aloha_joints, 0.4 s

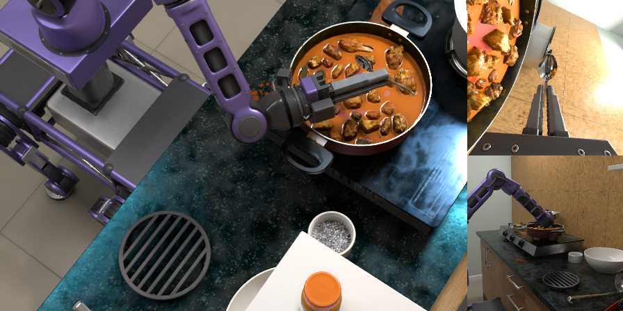R joints -11 39 -23 99 122 80 -61, 676 138 266, 60 80 2, -23 15 96, 5. Torso joints 80. Camera 928 -499 1444, -29 29 -91, 81 58 -7
[-0.192, 0.673, -0.403, 1.736, 2.122, 1.389, -1.062, 0.07, 0.080]

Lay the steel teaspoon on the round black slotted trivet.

[-0.152, 0.690, -0.473, 1.618, 1.984, 1.371, -1.064, 0.00, 0.080]
